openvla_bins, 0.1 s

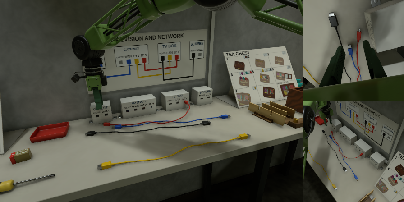R -219 24 710, 6 93 35, -19 -34 92, 39. Base. Camera 361, -6 -93 -35

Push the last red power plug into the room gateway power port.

128 129 128 128 129 128 95 128 128 128
